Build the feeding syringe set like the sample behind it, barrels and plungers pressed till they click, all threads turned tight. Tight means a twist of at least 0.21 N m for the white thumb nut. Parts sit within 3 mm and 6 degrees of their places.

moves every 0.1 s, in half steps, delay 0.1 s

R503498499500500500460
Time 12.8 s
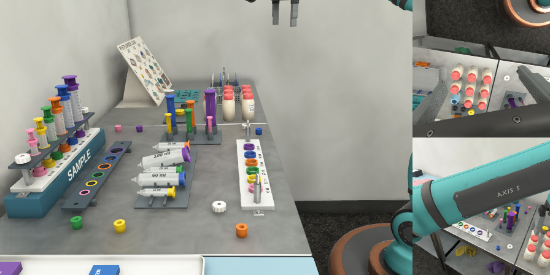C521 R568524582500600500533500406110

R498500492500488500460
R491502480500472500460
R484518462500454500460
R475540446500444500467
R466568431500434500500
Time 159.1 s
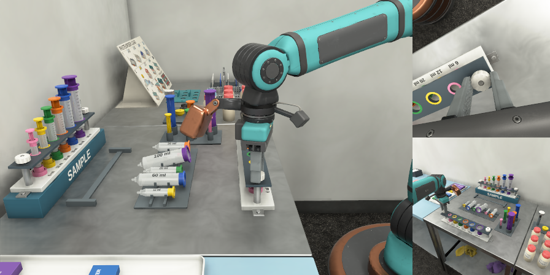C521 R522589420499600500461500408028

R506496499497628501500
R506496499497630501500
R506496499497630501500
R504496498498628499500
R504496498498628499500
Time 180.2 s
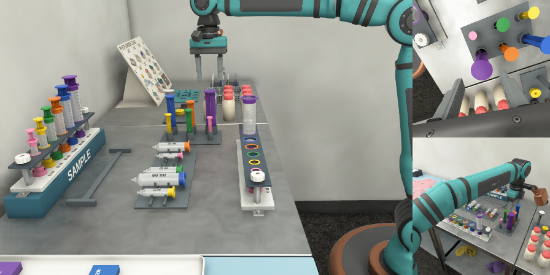C521 R500560534500600499402500518054

R501516498
R501532498503500499500
R500542500
R503540499
R503536499
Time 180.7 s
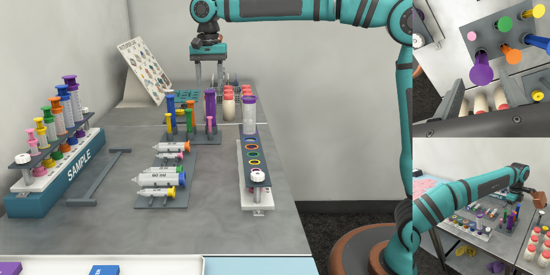C521 R500566534500600500402500518054

R504530498
R503518499
hold
hold
hold
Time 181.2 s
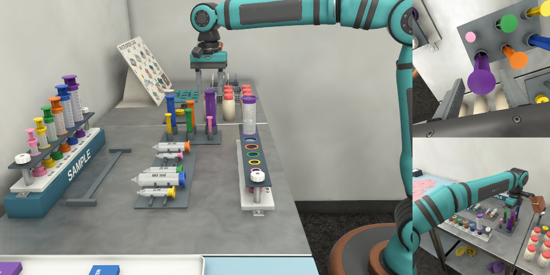C521 R500571534500600501402500518054

R502496497500500500460
R502496497500500500460
R501498498500500500460
R503498499500500500490
R503498499500500500490
R503498499500500500490
hold
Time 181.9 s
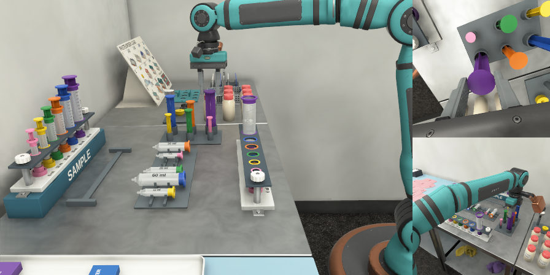C521 R500571534500600500402500518039

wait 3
R503476499
R503454499
R505432496502498501500
R508424491500494500500
R519412474500488500500
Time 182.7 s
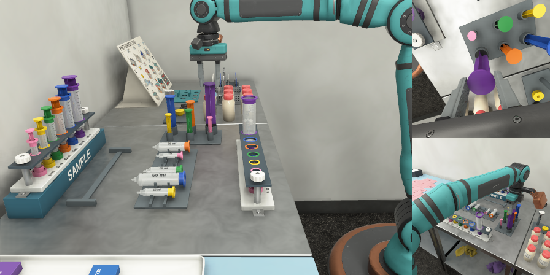C521 R500563534500600501402500518039

R530402457500482500500
R545394436499478502500
R553394424499474502500
R560400417500472500500
R560406413500470500500
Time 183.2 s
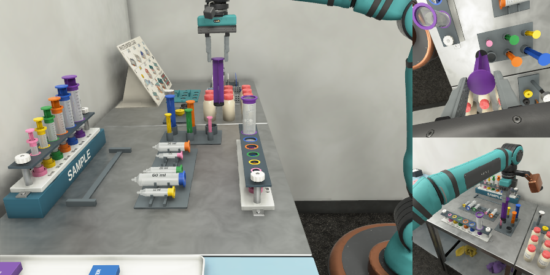C521 R508542522500600501400500502039

R565412409500468500500
R568420404498468499500
R568440404498468499500
R562464409498470499500
R547496433500474500500
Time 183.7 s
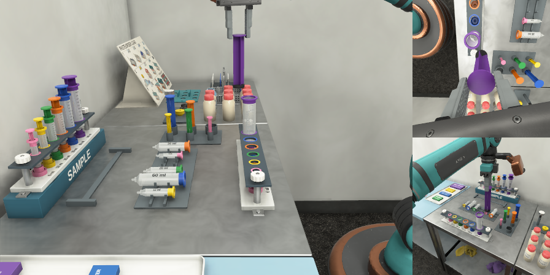C521 R522525502500600501403500478039

R531518458500482500500
R515520481498490499500
hold
hold
hold
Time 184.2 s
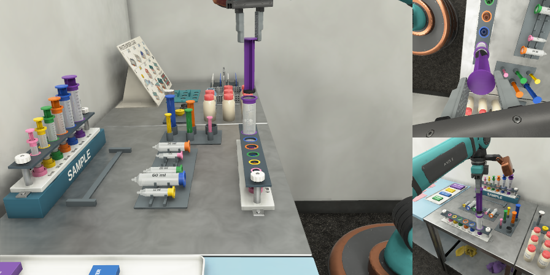C521 R527527494501600500406501467039

hold
R504512500501500503500
R504524500
R504532500
R504532500
R503536499
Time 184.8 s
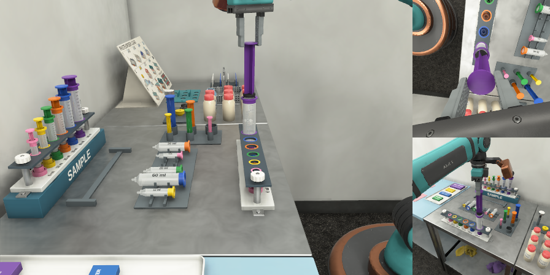C521 R527530494500600500406500467039

R503544499
R501562498
R503578499
R503590499
R503590499
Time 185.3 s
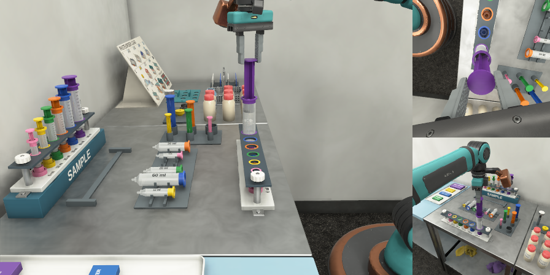C521 R527543494500600500406500467039

R501580498
R501566498
R502550501
R502540501
R503524499
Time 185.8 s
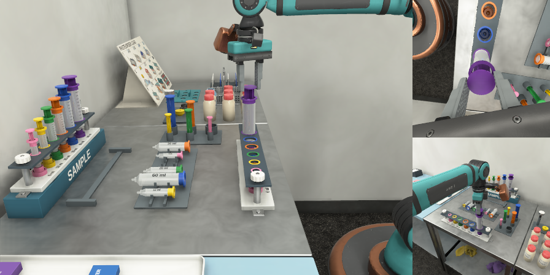C521 R527560494500600500406500467039

R501516498500498500500
R500508500
R500498500
R502496501
hold
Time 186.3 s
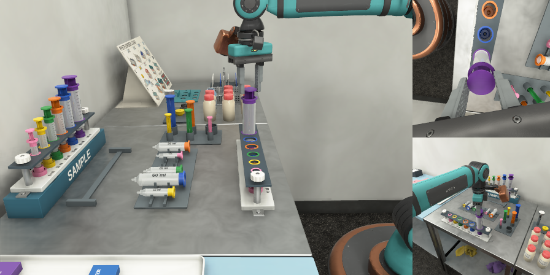C521 R527561494500600500406500466039

hold
R503496499
hold
hold
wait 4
R502496501500500500511
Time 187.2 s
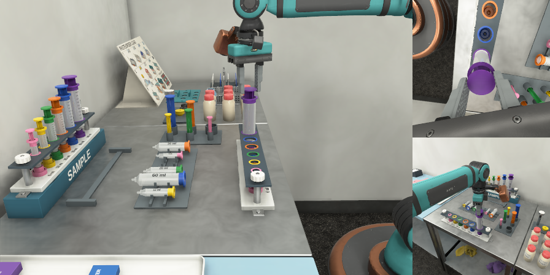C521 R527561495499600500406500466039

hold
hold
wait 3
R501476498
R500454496502498501500
R493440489505488503500
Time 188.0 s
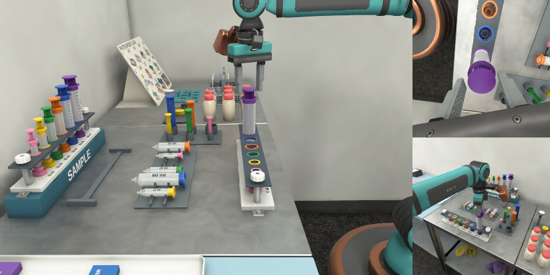C521 R527560495500600500406500466050

R482446477511476505500
R461470454515464507500
R441498432518454509500
R428528416520446513500
R420548409520444517500
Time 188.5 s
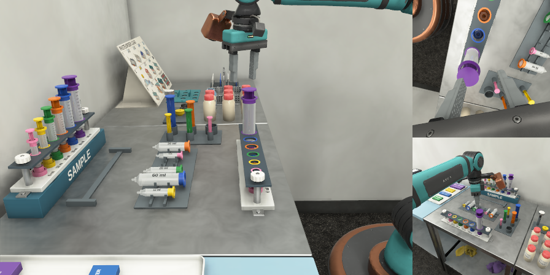C521 R520552488495600508414500448050

R416560404519442519500
R417564403516442520500
R416566401515444521500
R417570403511444524500
R417572403508444524500
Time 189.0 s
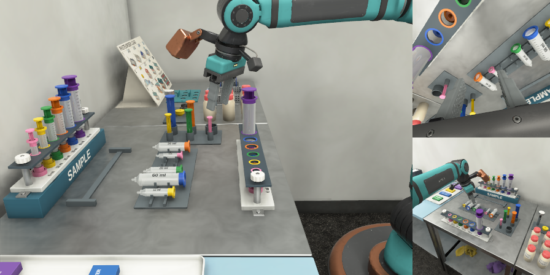C521 R502564467476596517445501416050

R421574405507446523500
R429576414505450522500
R439576428503454521500
R460564451501464517500
R476552471500474514500
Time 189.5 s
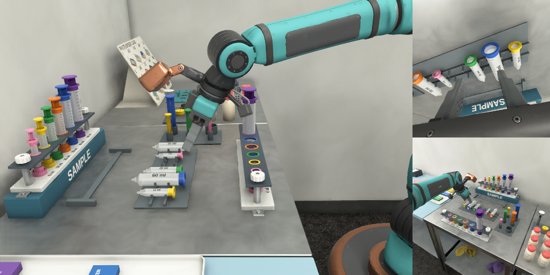C521 R484581446456589509483501401050

R491530487499486509500
hold
hold
hold
hold
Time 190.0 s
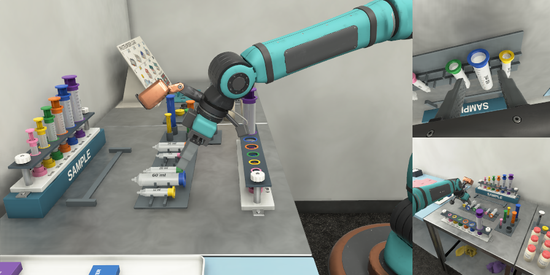C521 R481588442449586503495500400050

hold
hold
R502498501
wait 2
R502520501500500500497
R503540499498500499500
R503550499
R503544499
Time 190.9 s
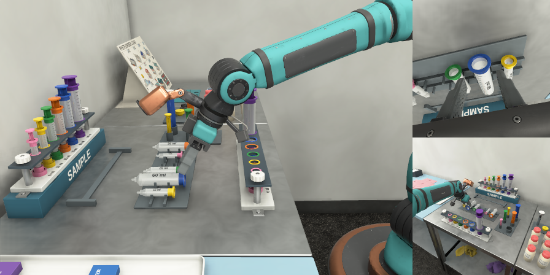C521 R481593442450586503495500400047

R502538501
R502534501
R502524501
hold
hold
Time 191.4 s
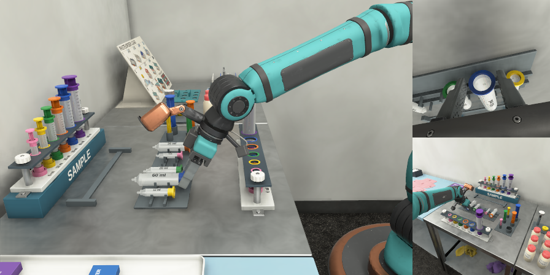C521 R481601442450586502495500400047

hold
R501496498500500500460
R501496498500500500460
R501498498500500500461
R502498501
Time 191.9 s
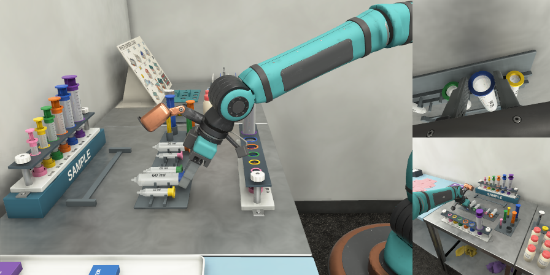C521 R481601442450587502495500400038

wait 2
R502474501
R504452500501498498500
R512432503501484487500
R523430508502466475500
R539428517503448462500
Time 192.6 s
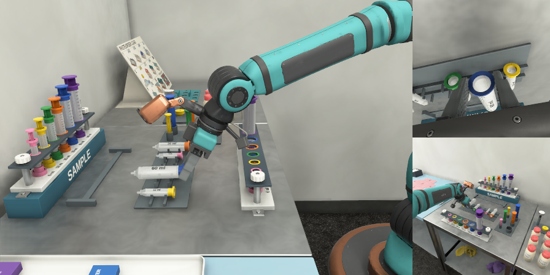C521 R482595442452588502497500400038

R552428526507440455500
R563432535511434453500
R567436540517434451500
R568440546523434453500
R566440549528434456500
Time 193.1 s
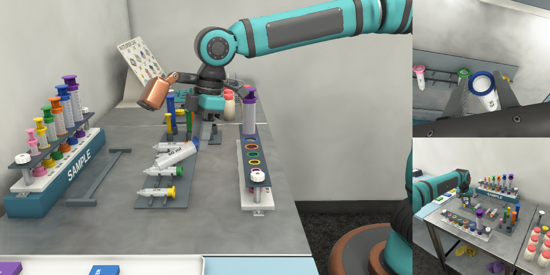C521 R493580449484599494542501409038

R565442551533434459500
R564444552536434461500
R561448553540434466500
R560448555543436470500
R557450555547436475500
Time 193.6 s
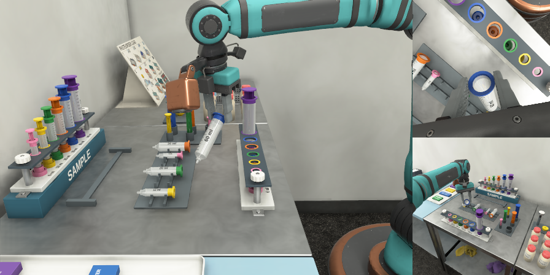C521 R506568460512598518582501443038

R555452556550434482500
R553454555551434487500
R548456554552434493500
R545462552552434497500
R540470549551434502500
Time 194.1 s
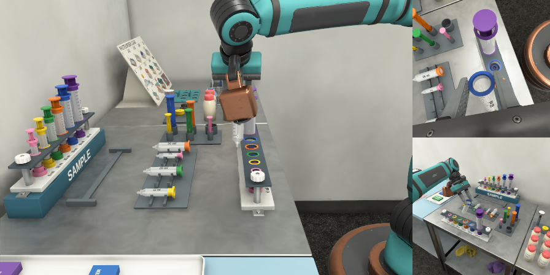C521 R518558472505582558600501490038

R536482544550434508500
R529492537547436511500
R518510523537450512500
R510522511524466511500
R503522502511482505500
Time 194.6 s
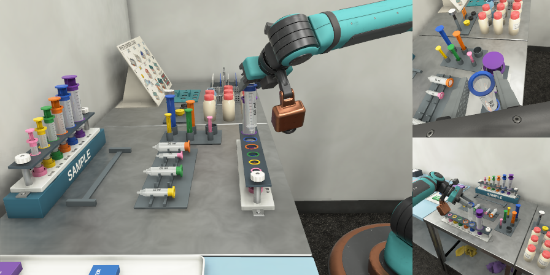C521 R525554482468555577592500538038

R502512501503492502500
R502502501
hold
hold
R503514499
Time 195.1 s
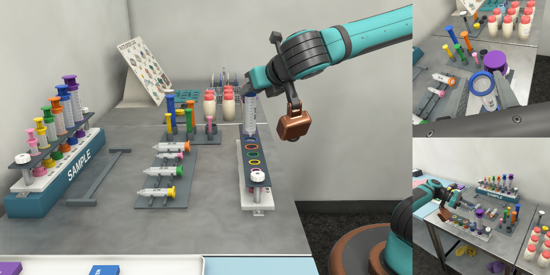C521 R525557482460550577589500546038

R503532499
R502546501
R502550501
R502544501
R503536499
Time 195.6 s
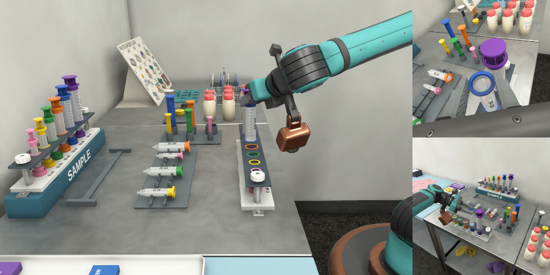C521 R525566482460550577589500545038

R503530499
R503528499
R502526501
hold
R501508503
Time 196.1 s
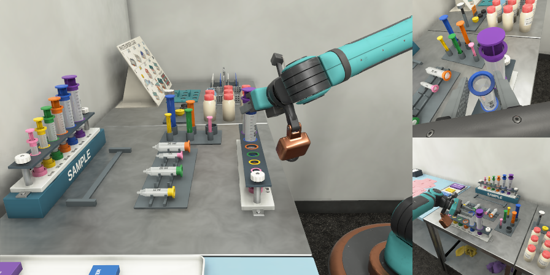C521 R525569482460548578589501546038

R500500504
hold
R501498503
hold
hold
R503498499500502500510
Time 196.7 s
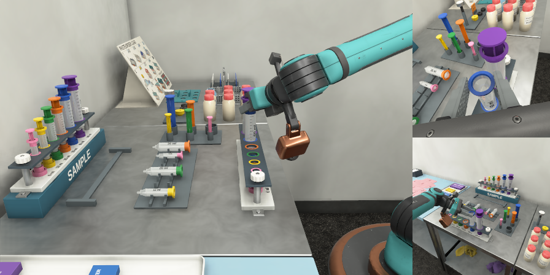C521 R525569482460550577589500546038

R503498499500500500509
hold
hold
hold
R502498501
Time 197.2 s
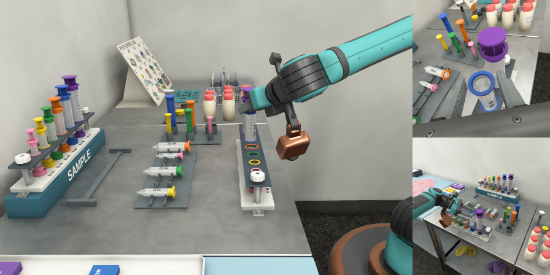C521 R525569482460550577589500546047

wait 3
R502474501500502500500
R501448503498504499500
R496424510490510496500
R486416522483518494500
R462424545473532490500
